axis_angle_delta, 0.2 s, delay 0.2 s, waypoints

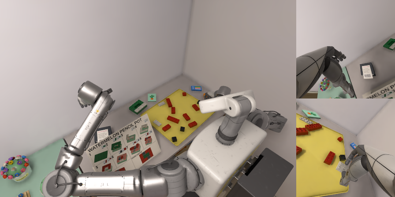R 436 -549 889, 0 0 -100, 92 -38 0, 13, tips 16 30 123, 18 70 124, 7 47 72, -11 45 64. L 606 296 1238, 0 0 -100, -100 0 0, 104, tips 9 10 133, 25 -112 135, 6 -113 135, -11 -113 131. Base. Camera -77 470 1913, 57 -46 -68, -63 -78 -1

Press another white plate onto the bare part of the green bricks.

right position: 0.0 0.0 0.1; rotation: 0.07 0.12 -0.99 0.5; gripper: 0.0; thumb: 0.1 1.1 -0.3; index: 0.2 -1.1 -0.4; middle: 0.0 0.0 -0.3; ring: 0.0 0.0 -0.1
left position: 0.0 0.1 0.0; rotation: -0.48 -0.88 -0.01 0.1
